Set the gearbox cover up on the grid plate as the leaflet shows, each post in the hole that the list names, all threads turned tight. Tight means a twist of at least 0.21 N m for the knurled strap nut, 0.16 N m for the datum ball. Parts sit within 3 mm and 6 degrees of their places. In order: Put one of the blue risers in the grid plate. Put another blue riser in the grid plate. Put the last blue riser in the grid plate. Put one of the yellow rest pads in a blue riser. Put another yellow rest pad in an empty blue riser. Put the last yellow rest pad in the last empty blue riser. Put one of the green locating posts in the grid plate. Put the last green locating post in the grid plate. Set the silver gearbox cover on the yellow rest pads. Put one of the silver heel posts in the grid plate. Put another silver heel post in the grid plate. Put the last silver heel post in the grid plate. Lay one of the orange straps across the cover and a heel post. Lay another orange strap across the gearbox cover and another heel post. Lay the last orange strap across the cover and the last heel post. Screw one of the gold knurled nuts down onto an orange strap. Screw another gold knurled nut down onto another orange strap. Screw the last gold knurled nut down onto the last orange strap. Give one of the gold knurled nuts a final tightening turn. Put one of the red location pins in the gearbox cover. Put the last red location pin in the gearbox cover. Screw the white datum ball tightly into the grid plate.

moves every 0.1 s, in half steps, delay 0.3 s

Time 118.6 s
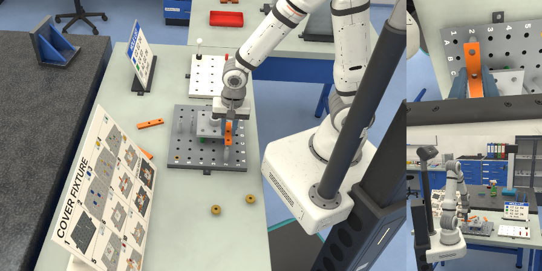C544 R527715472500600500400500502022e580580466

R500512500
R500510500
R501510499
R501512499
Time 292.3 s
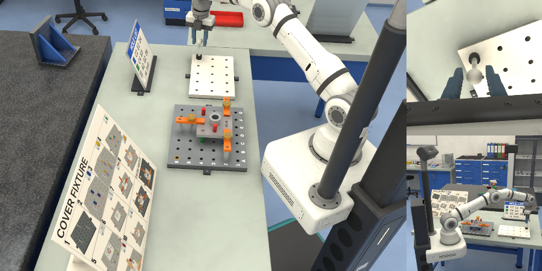C544 R502718611500600500596500472037e556639537

hold
hold
hold
hold
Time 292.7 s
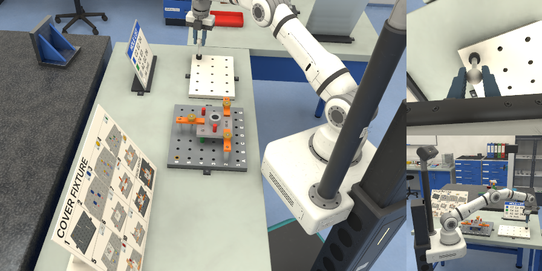C544 R502718611500600500596500473024e556640537

hold
R501486499
R501472499
R500460500
R499454496
R497444473500492500500
R495438445500484500500
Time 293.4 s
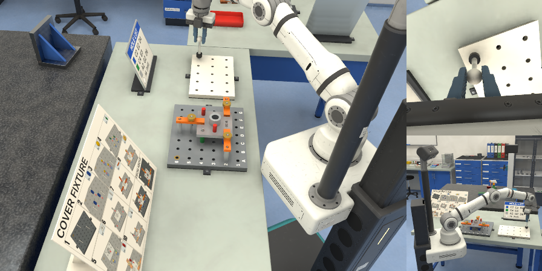C544 R502714610500600500596500473024e556638537

R492438409500472500500
R489448382500464500500
R488458369500460500500
R487466365499458499500
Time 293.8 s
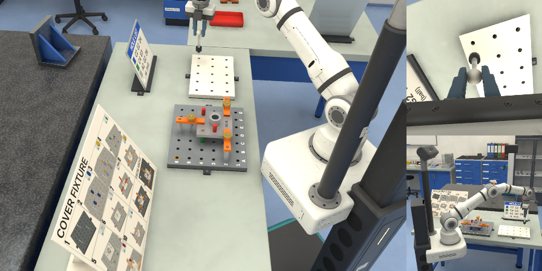C544 R501701600500600500599500484024e558623529

R487474365497456500500
R487478365499456501500
R488482364500458500500
R487484362499458499500
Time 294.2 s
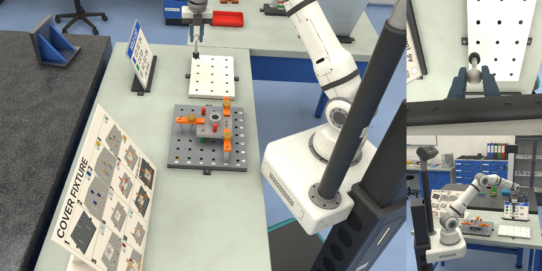C544 R498694571500600500599500515024e561604511

R484490362499456499500
R485492364500456500500
R487496362499456501500
R487498362497458500500
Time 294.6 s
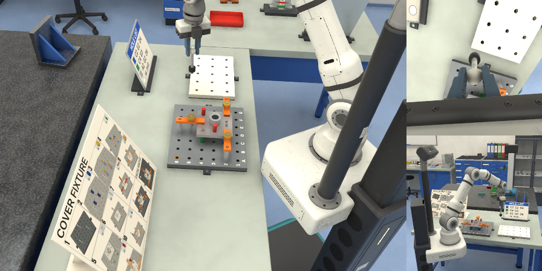C544 R496691546500600501591500542024e564595498

R485504364499458499500
R485508364500456500500
R485514364499456501500
R487520365497458500500
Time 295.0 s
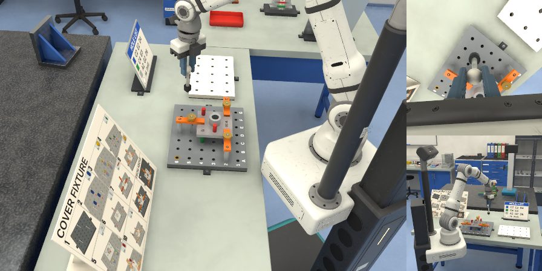C544 R493691516500600500573500568024e567588484

R485532369499460499500
R485542372500460500500
R487558389499464501500
R489568412499472501500
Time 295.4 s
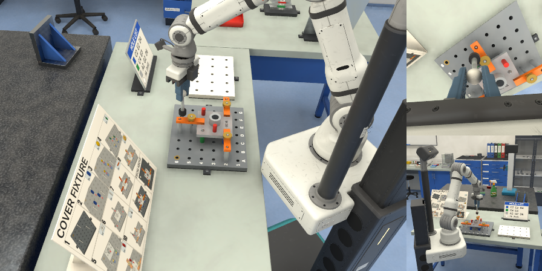C544 R490695487500600500548500588024e567586472

R492566447499484499500
R497552476499492499500
R499534493499498501500
R500518500
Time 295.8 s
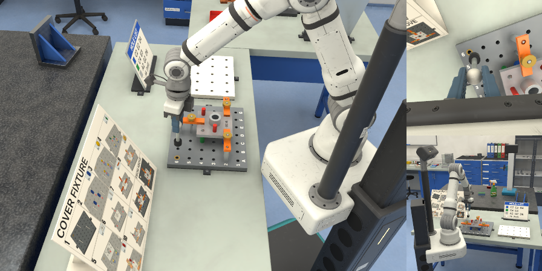C544 R487709465500600500525500597024e558590463

hold
hold
hold
hold
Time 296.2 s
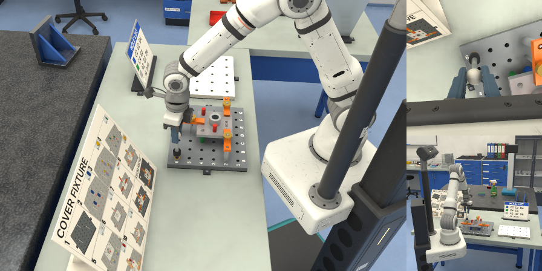C544 R487714464499600500524500597024e555592463

R500500500
R500504500
R500506500
R500508500
R501510499
R501510499
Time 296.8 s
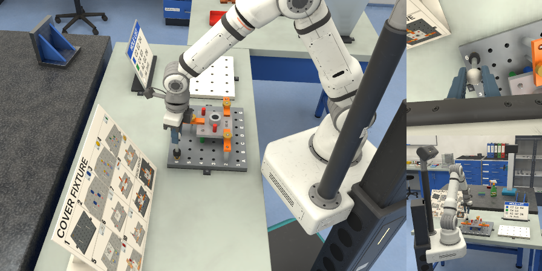C544 R487715464500600500524500597024e555592463

R500508500
R500508500
hold
R500500500
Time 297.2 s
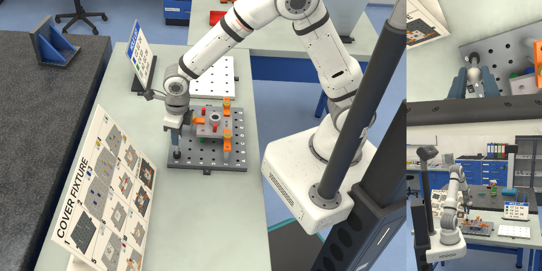C544 R487716464499600500524500597023e554593463

hold
hold
hold
hold
hold
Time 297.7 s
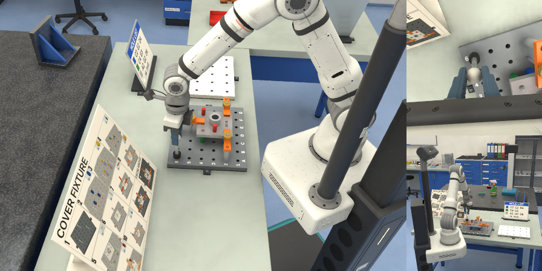C544 R487716464499600500524500597023e554593463

R500500500500530500504
R500500500500562500500
R500500500500590500500
R500500500500608500500
R500500500500618500500
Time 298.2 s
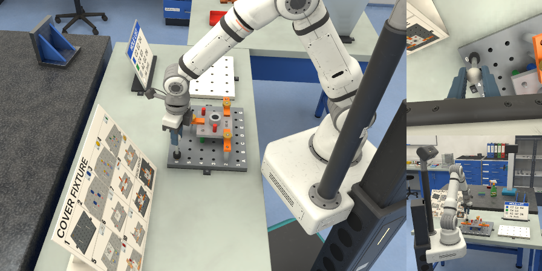C544 R487716464499600500538500592023e554593463

R499500499500620500500
R499500499500620500500
R499500499499620501500
R499500499499620501500
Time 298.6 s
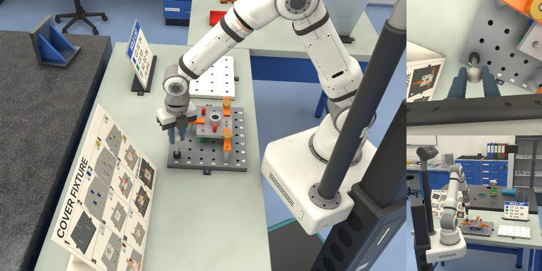C544 R487716464500600501596500527024e554593463

R499500499499620501500
R499500499499620501500
R499500499499620501500
R499500499500620500500
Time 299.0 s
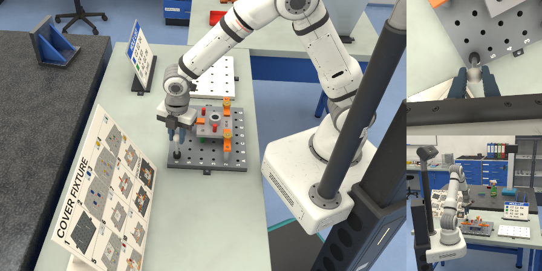C544 R487716464500600500582500443024e554593463

R499500499500616500500
R497500500500588500500
R497500500499558501500
R497500500499544501500
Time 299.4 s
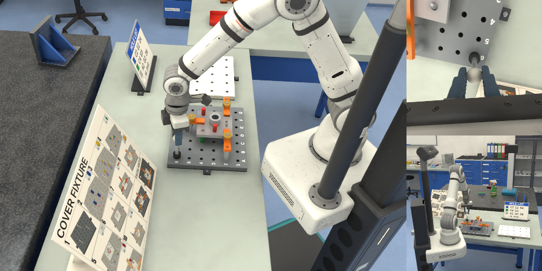C544 R487716464500600500509500400024e554593463

R497500500499540501500
R497500500500538500500
R499500501500544500500
R499500501499572501500
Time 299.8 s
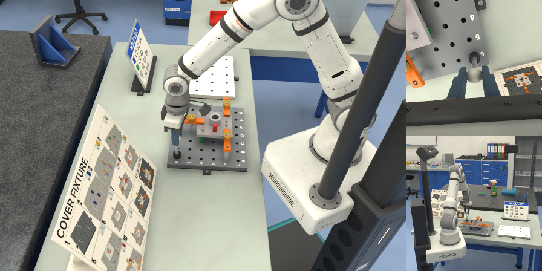C544 R487716464500600500471500404024e554593463

R497500500499602501500
R497500500500618500500
R499500501501620501500
R499500501501620501500
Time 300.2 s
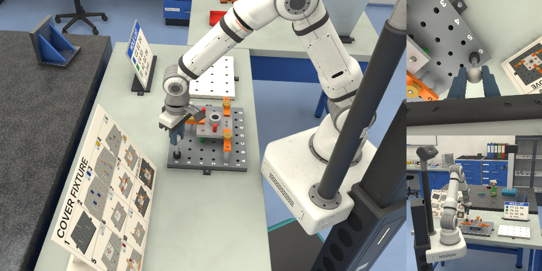C544 R487716464500600500427500431024e554593463

R500500500499620501500
R500500500499620501500
R500500500500620500500
R500500500500620500500
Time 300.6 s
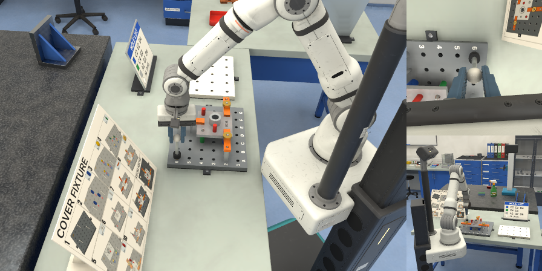C544 R487716464500600500400500501024e554593463

R500500500501618501500
R500500500500600500500
R500500500500578500500
R500500500500544500500
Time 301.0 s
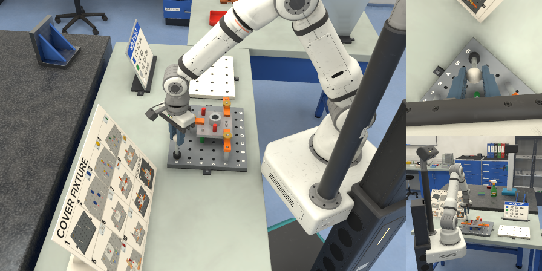C544 R487716464500600500438500578024e554593463

R500500500500516500500
hold
hold
R500500500500498500510
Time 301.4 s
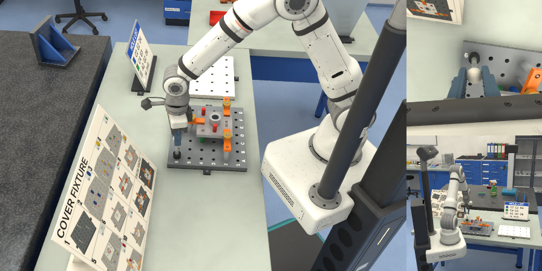C544 R487716464500600500480500598024e554593463

R500500500500492500507
R500500500500468500500
R500500500500440500500
R500500500500410500500
R500500500500390500500
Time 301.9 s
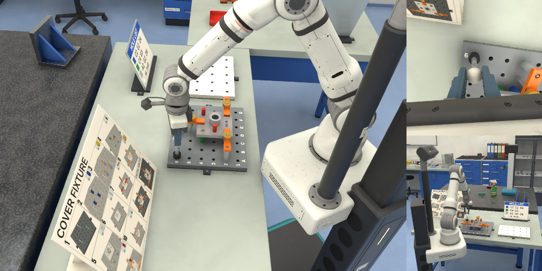C544 R487716464500600500475500597031e554593463

R500500500500380500500
R500500500500378500500
R500500500500378500500
R500500500500378500500
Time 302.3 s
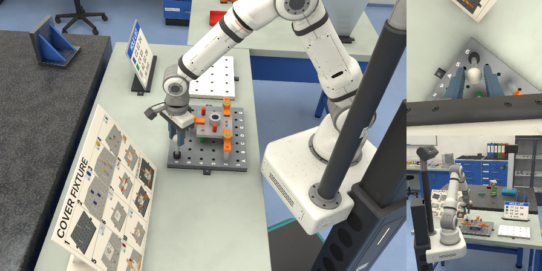C544 R487716464500600500426500568031e554593463

R500500500500378500500
R500500500500378500500
R500498500500378500500
R500498500500378500500
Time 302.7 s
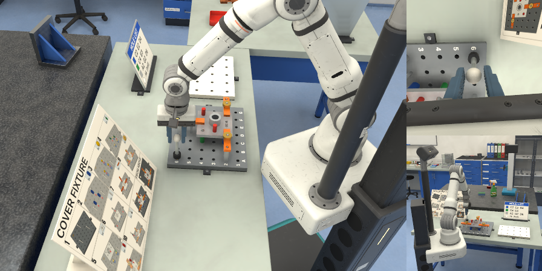C544 R487716464500600500401500484031e554593463

R500500500500378500500
R500500500500378500500
R500500500503380500500
R501500501501380501500
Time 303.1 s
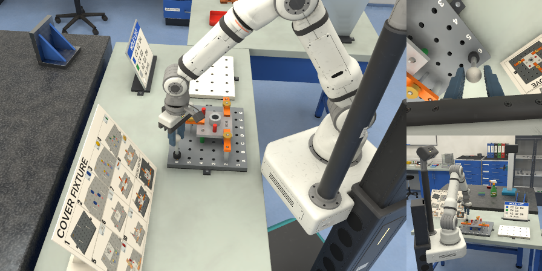C544 R487716464500600500461499408031e554593463

R501500499500378500500
R500500500501378499500
R500500500501378499500
R500500500500378500500
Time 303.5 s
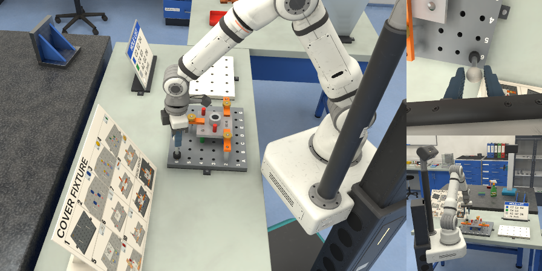C544 R487717464499600500547500412031e554593463

R500498500500378500500
R500498500500378500500
R500500500500378500500
R500500500500382500500
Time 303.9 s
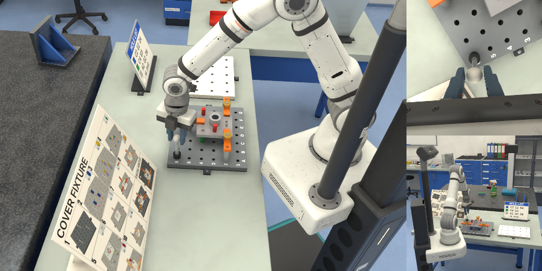C544 R487717464500600500598500482031e554593463

R500500500500398500500
R500500500500420500485
R500500500500456500500
R500500500500492500500
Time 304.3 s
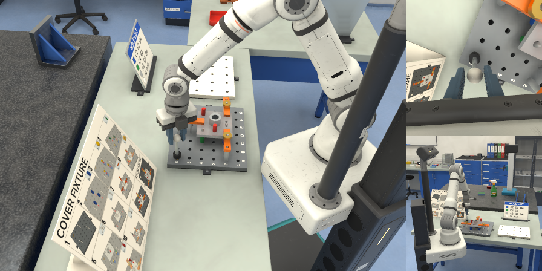C544 R487716464500600500583500556031e554593463

R500500500500528500500
R500500500500558500500
R500500500500590500500
R500500500500612500500
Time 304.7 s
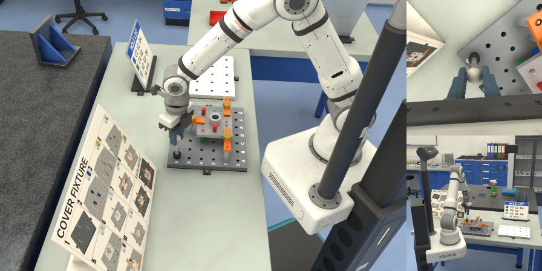C544 R487716464500600500560500580024e554593463

R499500499500620500500
R499500499500622500500
R499500499500622500500
R499500499500622500500
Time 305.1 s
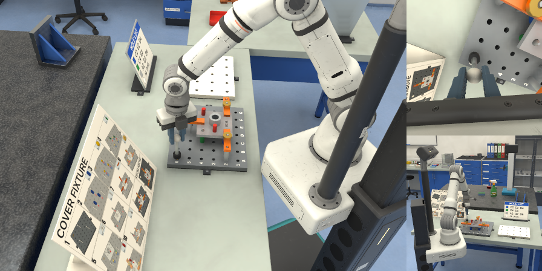C544 R487716464500600500594500535024e554593463

R499500499500622500500
R499500499500622500500
R499500499501622501500
R499500499501622501500
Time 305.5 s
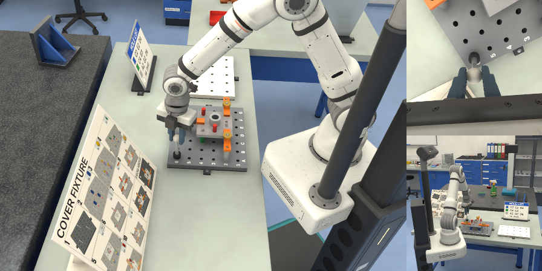C544 R487717464500600500586500448024e554593463

R497500500499622501500
R497500500499622501500
R499500499500622500500
R497500500500622500500
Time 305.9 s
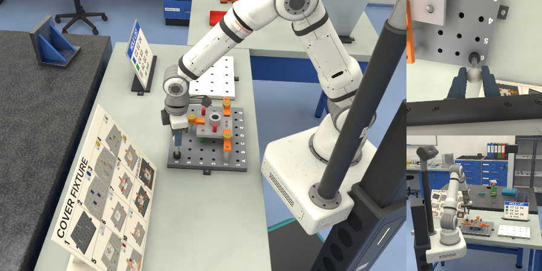C544 R487717464500600500501500400024e554593463

R499500501499622501500
R499500501499622501500
R499500501500622500500
R499500501500622500500
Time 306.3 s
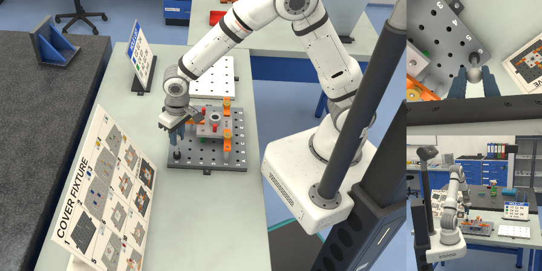C544 R487717464500600500423500437024e554593463

R499500501501622501500
R500500500500622500500
R500500500500620500500
R500500500500618500500
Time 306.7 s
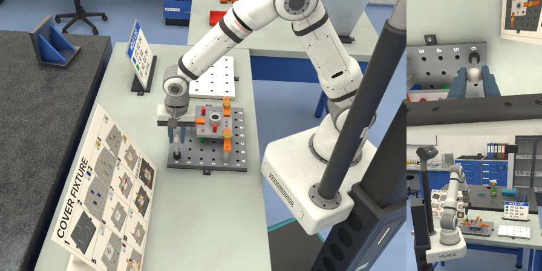C544 R487717464500600500402500521024e553593463

R500500500500604500500
R500500500500580500504
R500500500501546501500
hold
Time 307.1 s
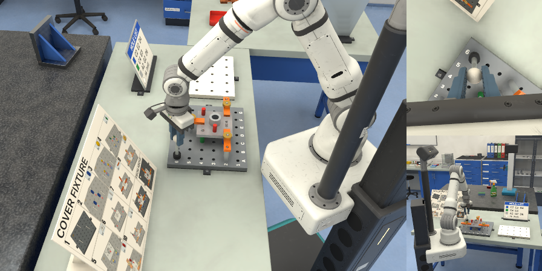C544 R487717464500600500445500583023e553593463

R500500500500502500500
R500500500500500500500
hold
hold
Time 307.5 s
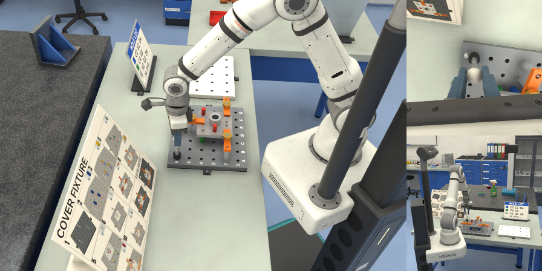C544 R487717464500600500480500598023e554593463

R500500500500498500510
R500500500500492500508
R500500500500468500500
R500498500500440500500
R500498500500410500500
R500500500500390500500
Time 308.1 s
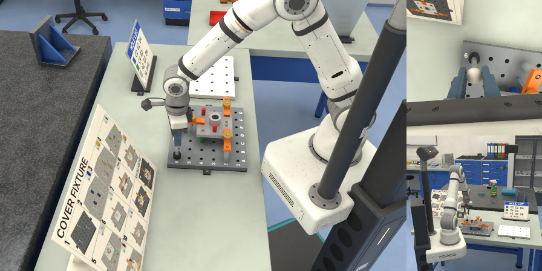C544 R487717464500600500478500597028e554593463

R500500500500380500500
R500500500500378500500
R500500500500378500500
R500500500500378500500
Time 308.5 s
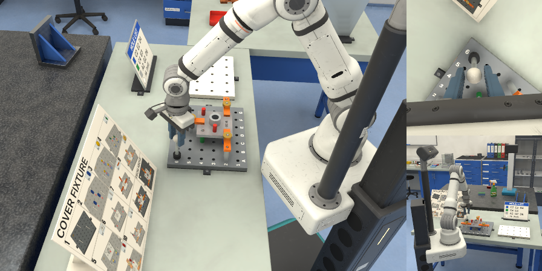C544 R487717464500600500426500567031e554593463

R500500500500378500500
R500500500500378500500
R500500500500378500500
R500500500501380499500
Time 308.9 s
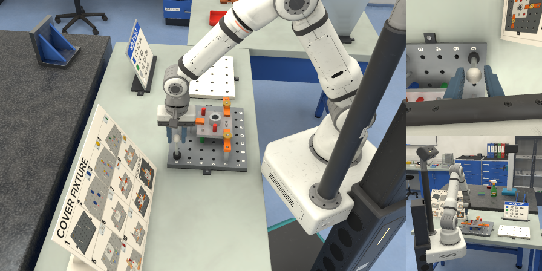C544 R487717464500600500401500484031e554593463

R500498500501380499500
R500498500500378500500
R500500500500378500500
R501500501500378500500
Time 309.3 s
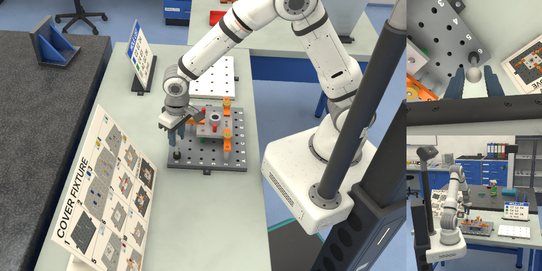C544 R487717464500600500461500408031e553593463

R500500500500378500500
R500500500500378500500
R501500499500378500500
R501500499500378500500
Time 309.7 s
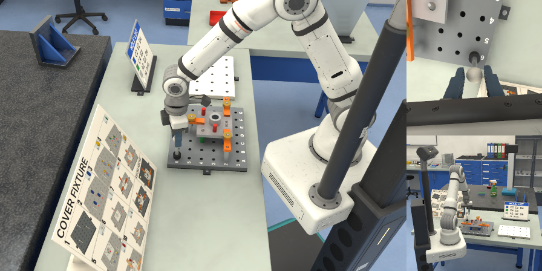C544 R487717464500600500548500412031e553593463

R500500500500378500500
R500500500500378500500
R500500500500378500500
R500498500501382501500
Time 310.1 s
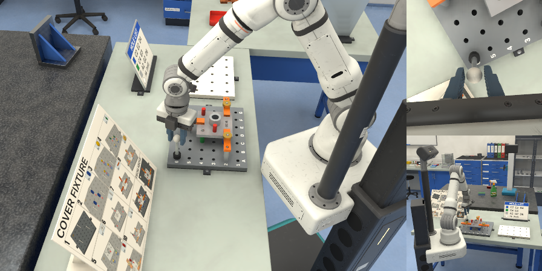C544 R487717464500600500599500483031e553593463

R500498500501398501500
R500500500500420500485
R500500500500456500500
R500500500500492500500
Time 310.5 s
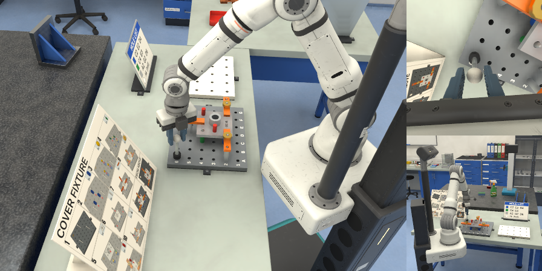C544 R487717464500600500577500564031e554593463

R500500500500528500500
R500500500500560500500
R500500500500590500500
R500500500500610500500
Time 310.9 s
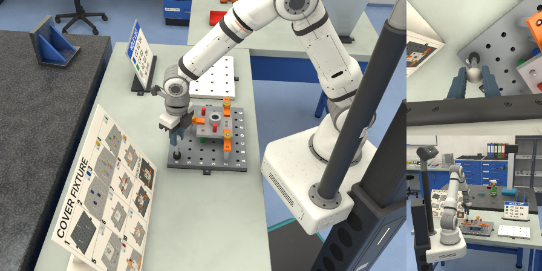C544 R487717464500600500559500581024e554593463

R499500499499620501500
R499500499499622501500
R499500499499622501500
R499500499500622500500
